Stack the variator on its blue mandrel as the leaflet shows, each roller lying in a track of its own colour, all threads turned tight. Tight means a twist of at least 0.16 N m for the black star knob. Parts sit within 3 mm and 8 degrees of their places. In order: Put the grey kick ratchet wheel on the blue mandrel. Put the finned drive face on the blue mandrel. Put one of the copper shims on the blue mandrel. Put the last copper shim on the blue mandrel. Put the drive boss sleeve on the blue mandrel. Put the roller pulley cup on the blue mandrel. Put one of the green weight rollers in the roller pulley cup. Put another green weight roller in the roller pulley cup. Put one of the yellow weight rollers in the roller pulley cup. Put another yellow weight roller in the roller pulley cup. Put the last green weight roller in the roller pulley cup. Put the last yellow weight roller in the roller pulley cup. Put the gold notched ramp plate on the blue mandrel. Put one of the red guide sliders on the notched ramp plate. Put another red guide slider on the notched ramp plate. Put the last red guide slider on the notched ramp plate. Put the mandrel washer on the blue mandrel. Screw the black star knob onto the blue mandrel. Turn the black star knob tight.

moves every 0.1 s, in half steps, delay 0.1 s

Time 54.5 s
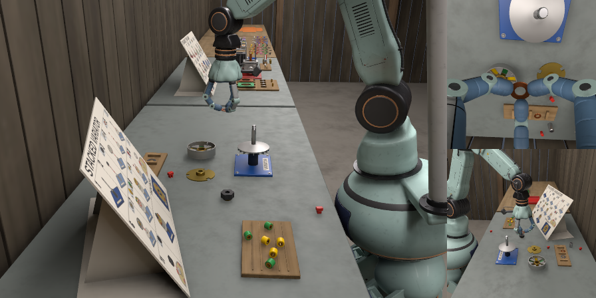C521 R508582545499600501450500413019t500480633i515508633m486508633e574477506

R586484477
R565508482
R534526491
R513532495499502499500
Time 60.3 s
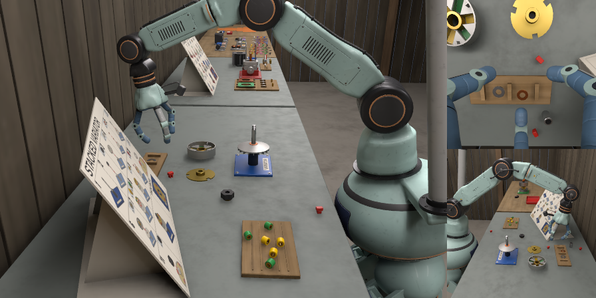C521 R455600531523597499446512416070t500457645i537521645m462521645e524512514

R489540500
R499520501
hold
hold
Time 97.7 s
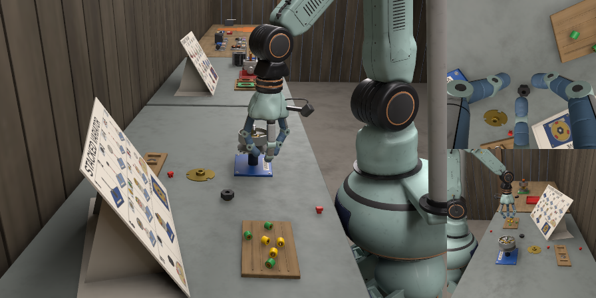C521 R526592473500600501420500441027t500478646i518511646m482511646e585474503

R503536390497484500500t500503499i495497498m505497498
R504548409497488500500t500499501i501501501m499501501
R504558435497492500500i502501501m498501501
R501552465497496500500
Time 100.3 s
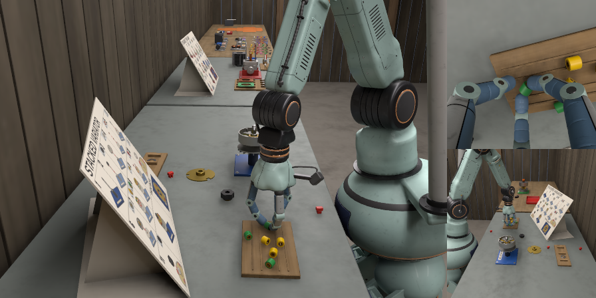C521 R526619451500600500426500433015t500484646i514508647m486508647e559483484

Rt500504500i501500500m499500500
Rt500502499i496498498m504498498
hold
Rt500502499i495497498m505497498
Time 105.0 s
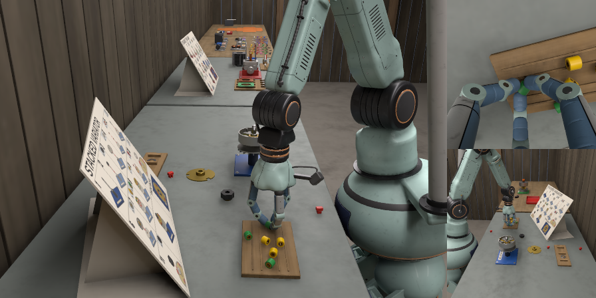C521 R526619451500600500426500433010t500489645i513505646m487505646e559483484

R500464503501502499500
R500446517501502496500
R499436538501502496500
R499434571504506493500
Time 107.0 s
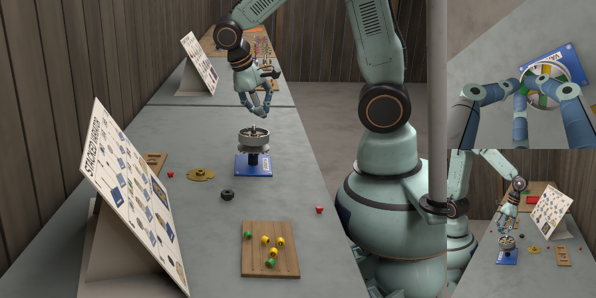C521 R528585542539590519420543459009t500489645i513505646m487505646e570478505

hold
hold
hold
R500516500
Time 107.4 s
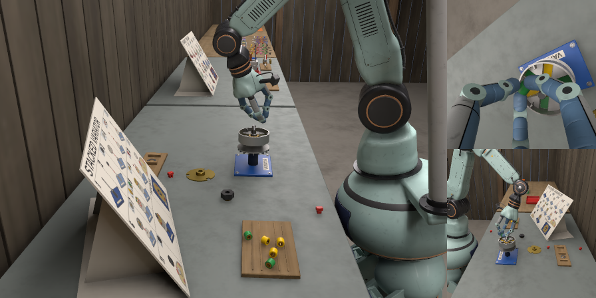C521 R528588543539590520420544460009t500489645i513505646m487505646e568478506

R499532499
R497534500
R500530500
R500522500
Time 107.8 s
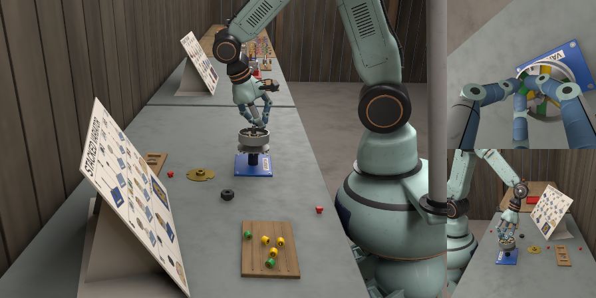C521 R528593543539590520420544460009t500489645i513505646m487505646e564480507

R500518500
hold
hold
hold
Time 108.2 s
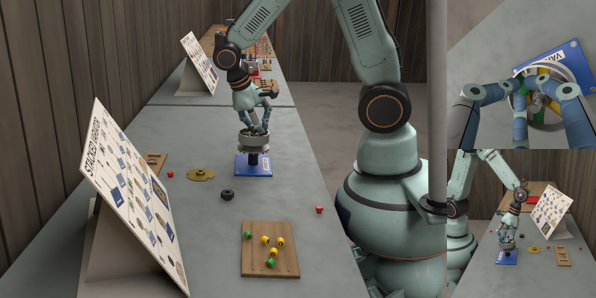C521 R528597543539590520420544460009t500489645i513505646m487505646e562481508

Ri496500499m504500499
Rt500498500i497501499m503501499
Rt500495501i500503500m500502500
Rt500493501i502503500m498503500
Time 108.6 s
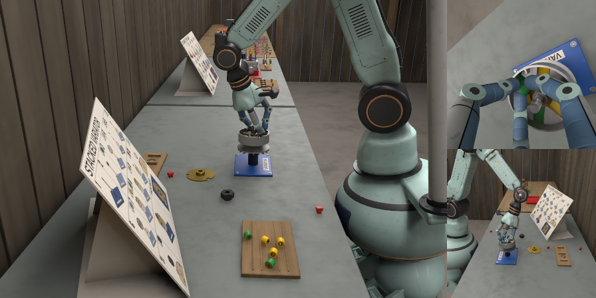C521 R528597543539590520420544460011t500488645i513506647m487506646e562481508

Ri503503500m498503500
Rm498502500
Ri501501500
hold
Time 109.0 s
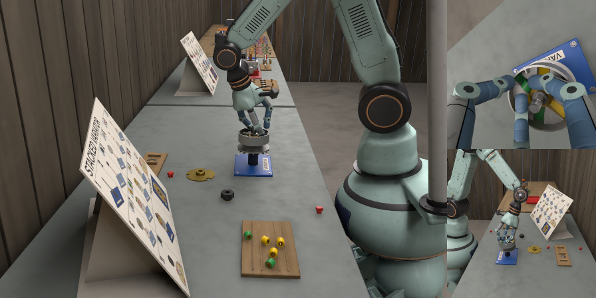C521 R528597543539590520420544460020t500482646i516509647m485509647e562481508

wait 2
R500484500t500496500i503502500m497502500
R500466500
R500446497
R498436490
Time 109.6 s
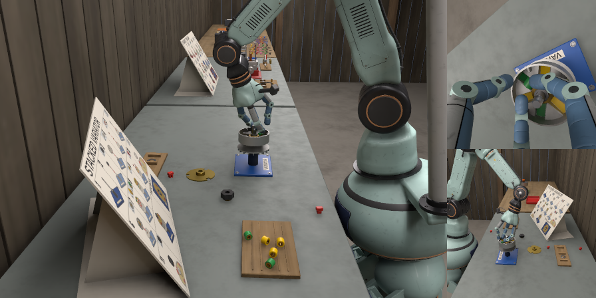C521 R528593543539590520420544460025t500479646i518510647m482510647e565480507

R496444466500502503500
R494462439499502504500
R489482413496504507500
R488500394496506510500
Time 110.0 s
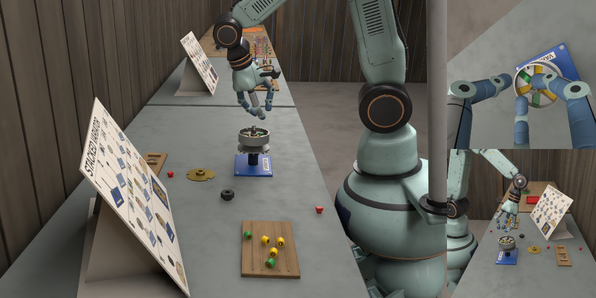C521 R527582535537591519418542460027t500478646i519511647m481511647e573477503

R487512386496506513500
R489516384495506514500
R487518386493508516500
R487520386492510517500
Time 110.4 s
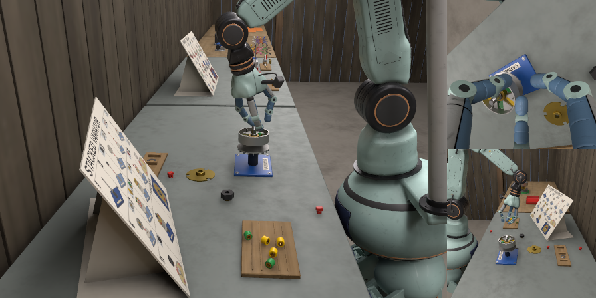C521 R524583511529594516413533463027t500478646i519511647m481511647e578475501

R487520386491510519500
R489520387489508517500
R489522387490508516500
R487524386490508516500
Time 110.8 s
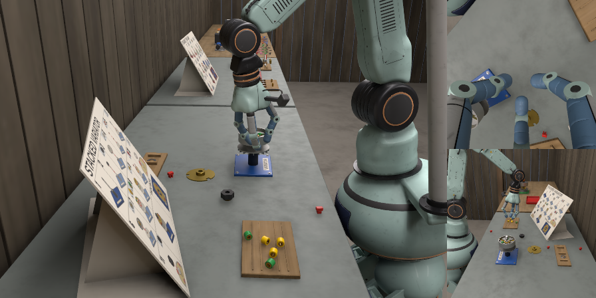C521 R521587486518598510408520467027t500478646i519511647m481511647e577475500

R486526384490508516500
R487528386492508514500
R488534389493508513500
R488538394492506512500
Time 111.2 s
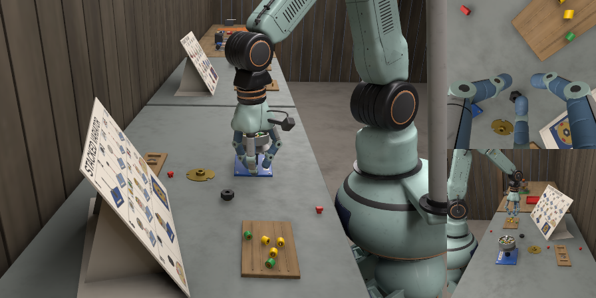C521 R517593458506600504404507472027t500478646i519511647m481511647e569478493

R491548414492504509500
R493556438494504506500
R496552466
R498540487497500503500
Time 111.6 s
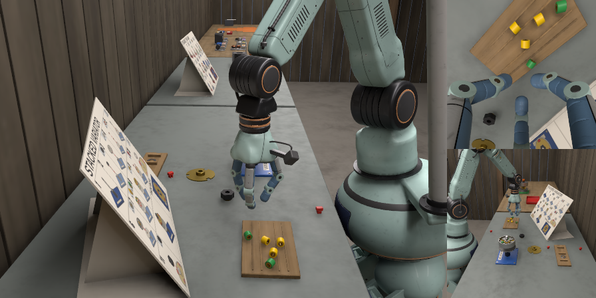C521 R515602443501600501403501475027t500478646i519511647m481511647e562482486

R499520499
hold
hold
hold
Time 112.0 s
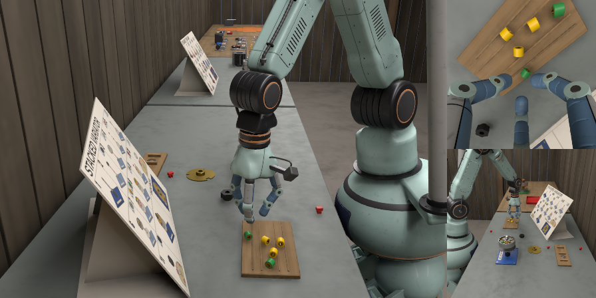C521 R515608441500600500403500475027t500478646i519511647m481511647e559483483

R500518500500502500500
R500534500
R499542499500502500500
R499544499500502500500
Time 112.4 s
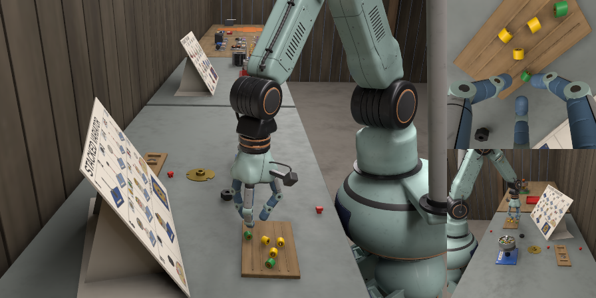C521 R515611441500600500403500476027t500478646i519511647m481511647e558485482

R500536500500502500500
R500522500
R500510500
hold
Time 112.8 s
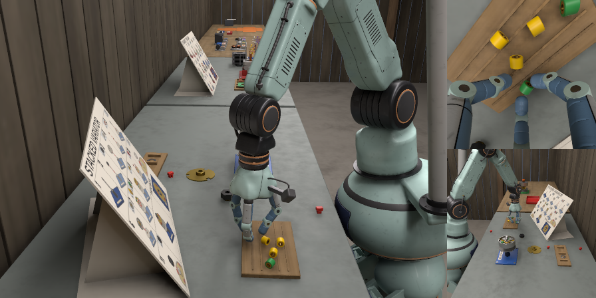C521 R515619441500600500403500477027t500478646i519511647m481511647e553488478

hold
Rt500505500i495497500m505497500
Rt500503500i498499499m502499499
Rt500503499i496498498m504497498
Rt500505500i496498500m504497500
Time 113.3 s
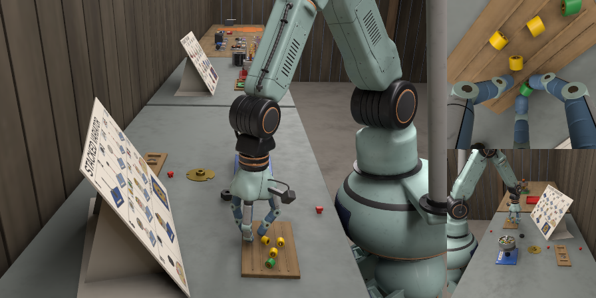C521 R515619441500600500403500477021t500481646i516509647m484510647e553488478

Rt500504501i498498501m503498501
Rt500504501i498498501m503499501
Rt500504500i496498500m499501500
Rt500502499i497499499m503498499
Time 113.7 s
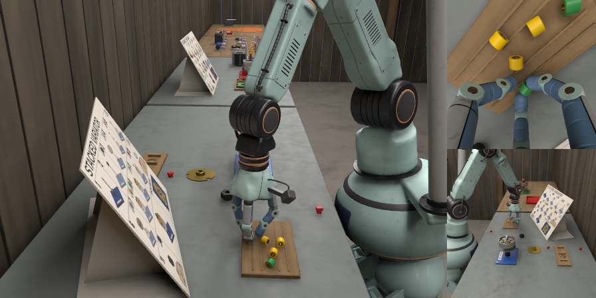C521 R515619441500600500403500477014t500486647i514508647m486508647e553488478

Rt500501499i497499498m504498498
hold
hold
Ri497499499
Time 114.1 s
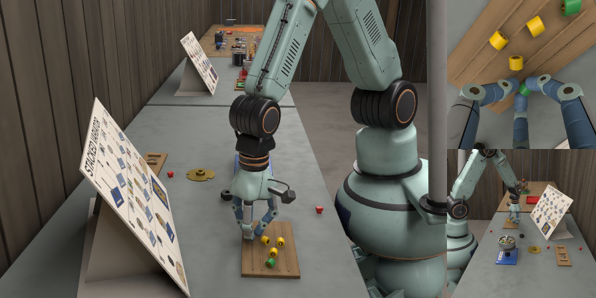C521 R515619441500600500403500477011t500488646i513507646m487507646e553488478

hold
hold
hold
hold
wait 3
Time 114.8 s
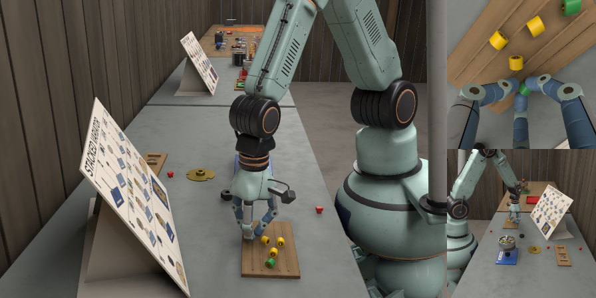C521 R515619441500600500403500477011t500488646i513507646m487506646e553488478

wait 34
R500484500
R500464503500502500500
R502448516497510500500
R502440532494518500500
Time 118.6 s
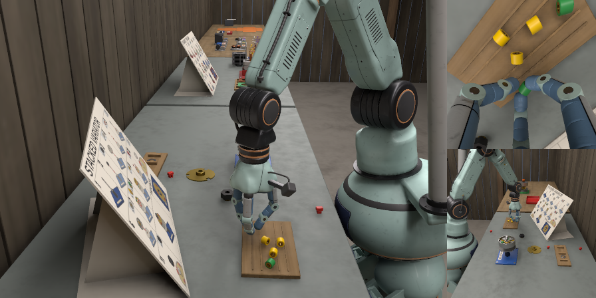C521 R515612442500600499402500481011t500488646i513506646m487506646e557485482

R504440562493530499500
R505446585491540497500
R506454595489548497500
R508464593487552496500
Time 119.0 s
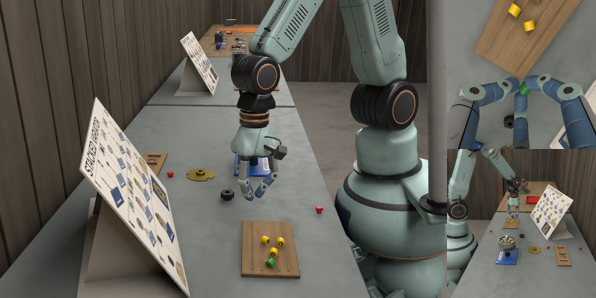C521 R516600459500600492400500509011t500488646i513506646m487506646e570478496

R508468593487556493500
R508470590488556492500
R506472589487558490500
R506474586486558489500
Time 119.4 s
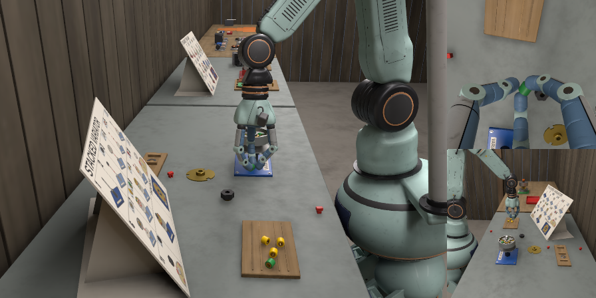C521 R518594476499598482411507544011t500488646i513506646m487506646e580475501

R506476589487558488500
R505476588487558485500
R505476588487558482500
R505476590487556482500
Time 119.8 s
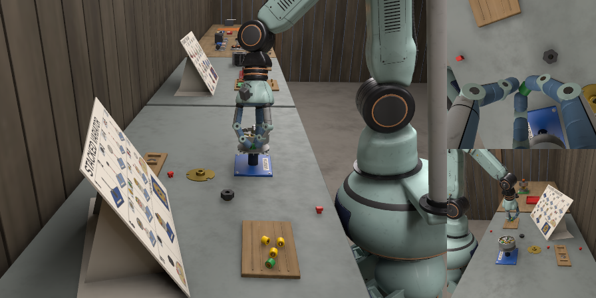C521 R519587497498595470445524580011t500488646i513506646m487506646e587474500

R506476595488554480500
R508476596488550480500
R508482599488546480500
R507488600490542482500
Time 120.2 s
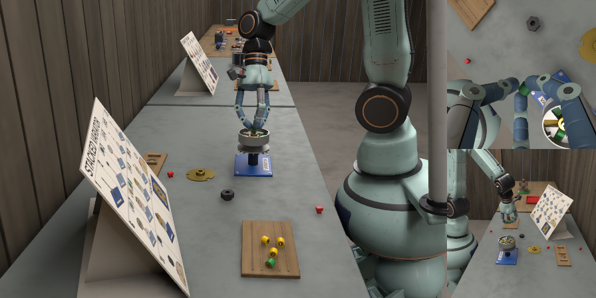C521 R521583515497592461478537590011t500488646i513506646m487506646e583474500

R505504590491532483500
R504520571495522487500
R502532541498514490500
R502534516500508494500
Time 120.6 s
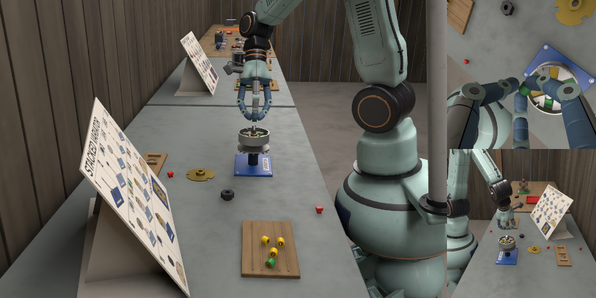C521 R522584533497590456503544590011t500488646i513506646m487506646e574477508

R500522503
R500508500
hold
hold
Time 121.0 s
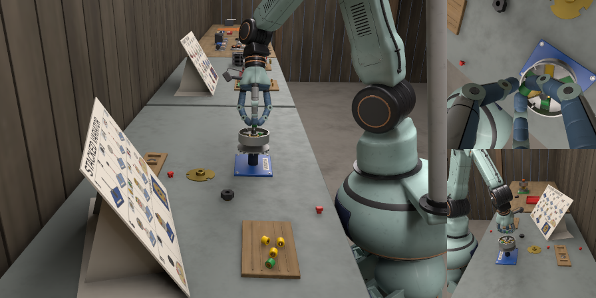C521 R522588534498590456506544590011t500488646i513506646m487506646e571478511

R500500500
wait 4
R497516503
R497530506
R499534504
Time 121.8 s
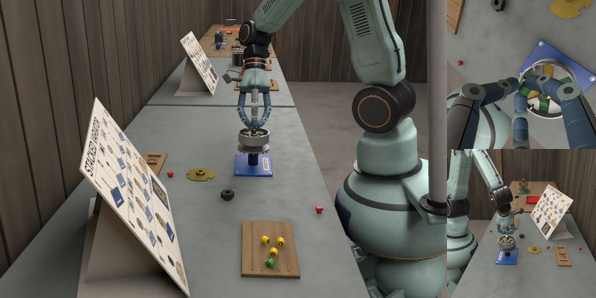C521 R522591534498590456506544590011t500488646i513506646m487506646e569479513

R499528501
R500522500
R500518500
R500510500
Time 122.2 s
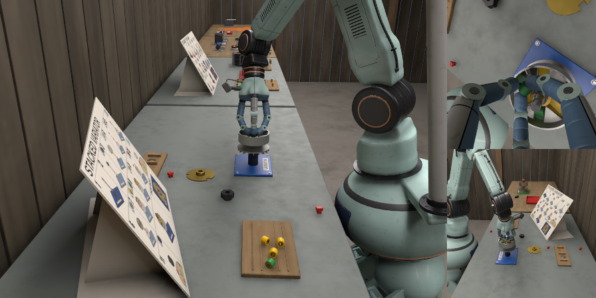C521 R522596534498590456506544590011t500488646i513506646m487506646e566480515

hold
hold
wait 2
Rt500498500i499501499m501500499
Rt500495500i501502500m499502500
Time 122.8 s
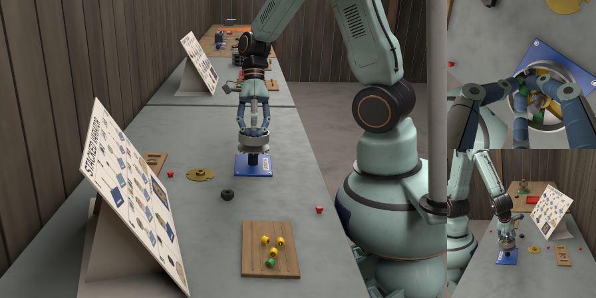C521 R522597534498590456506544590011t500488646i513506646m487506646e566480516

Rt500495500i502502500m498503500
Rt500496501i502502501
Ri502501500m498501500
Ri501501500m499500500
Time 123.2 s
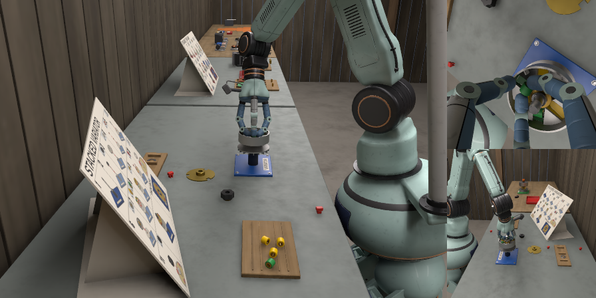C521 R522597534498590456506544590019t500482646i515509647m485509646e566480516

hold
hold
hold
R500482500t500496500i503502500m497502500
R500462500
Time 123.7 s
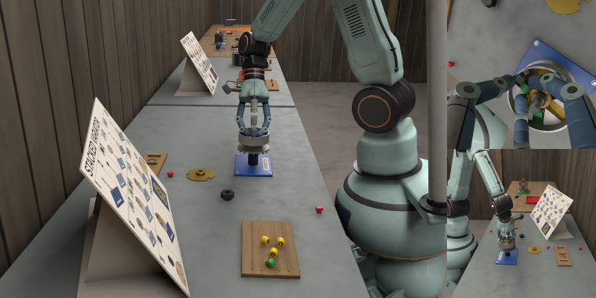C521 R522597534498590456506544590020t500482647i516509646m484509646e566480516

R501442496501500501500
R501434487501498501500
R500444459504496501500i501500500
R500466425507496501500
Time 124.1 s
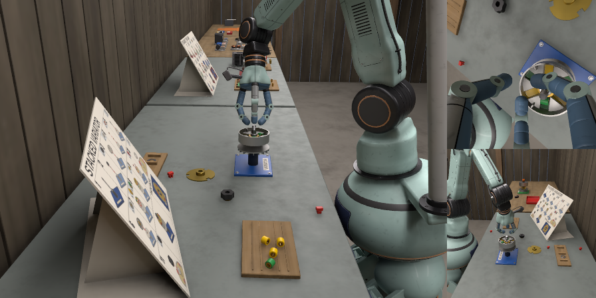C521 R522585533497590457505543590027t500478647i518511646m482511646e572477510

R502488397510494501500
R503504381511492503500
R503514378514490503500
R503518378516490504500
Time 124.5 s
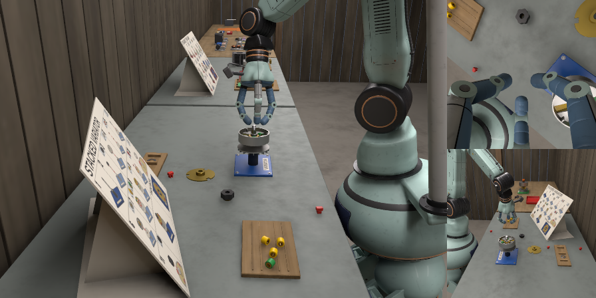C521 R522582513498593464500536593028t500478647i519511647m481511646e585474499

R503520378516488504500
R503522378517488502500
R501522380518488504500
R501524377517488502500
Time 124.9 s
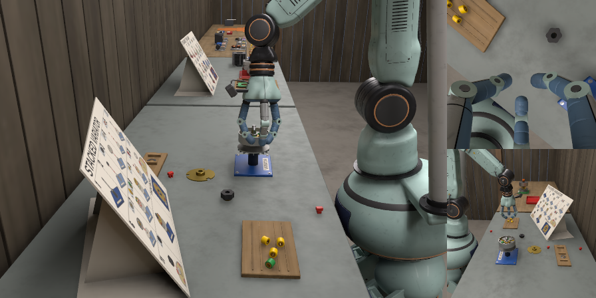C521 R523586486499597477491522597028t500478647i519511647m481511646e593473502

R501524377516488501500
R500528376516488501500
R501532377514488500500
R502540383513490501500
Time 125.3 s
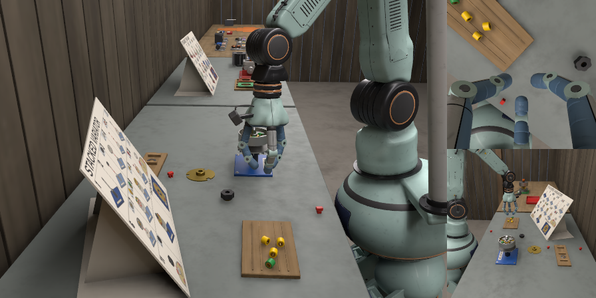C521 R523592460499600491482508598028t500478647i519511647m481511646e581475501

R502550402508494500500
R503558428506496500500
R499554460503496500500
R500544486
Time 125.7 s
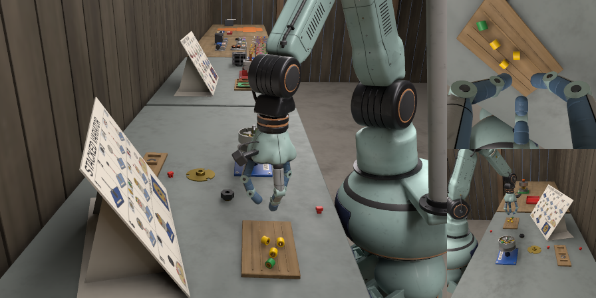C521 R523603438500600500476500597028t500478647i519511647m481511646e564481484

R500524497
hold
hold
hold
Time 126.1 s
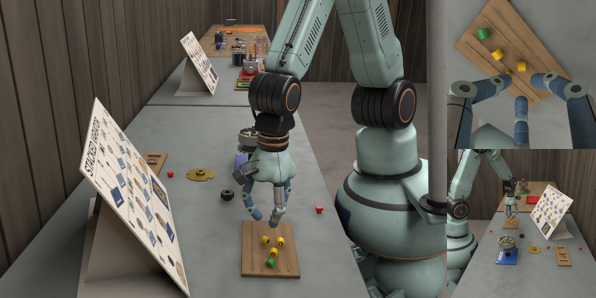C521 R523607437500600500476500597028t500478647i519511647m481511646e562482483

R499516501
R499534501
R499544501
R499544501
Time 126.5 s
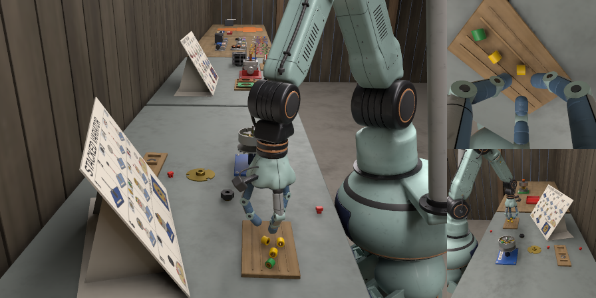C521 R523614438500600500476500597028t500478647i519511647m481511646e559484480

R500534500
R500522500
R500510500
R500504500
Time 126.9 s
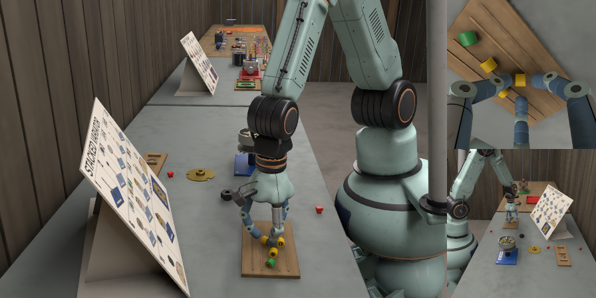C521 R523619438500600500476500597028t500478647i519511647m481511646e556486478

hold
hold
Rt500507500i495497500m505497500
Rt500504499i498499499m501499499
Rt500503499i496498499m504498499
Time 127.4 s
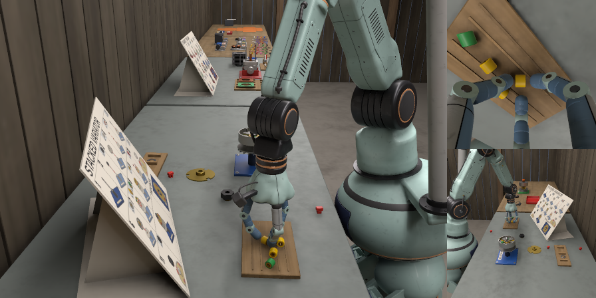C521 R523619438500600500476500597022t500481647i517510647m483510646e556487477

Rt500505500i496498500m504498500
Rt500504501m503499501
Rt500504501i497498501m503498501
Rt500499499i501500500m504498500
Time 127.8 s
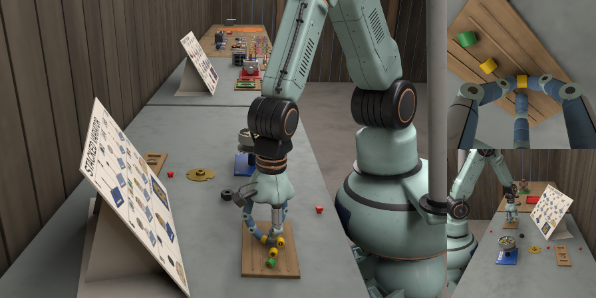C521 R523619438500600500476500597015t500485647i514508647m487508646e556487477

Rt500503499i497498499m502499499
Rt500504498i496497498m502499498
hold
hold
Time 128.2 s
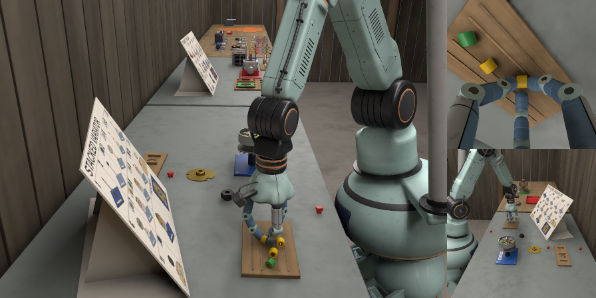C521 R523619438500600500476500597011t500486647i513508647m490506645e556487477

R500484500
R500466503
R502450513499506499500
R502442530498512496500
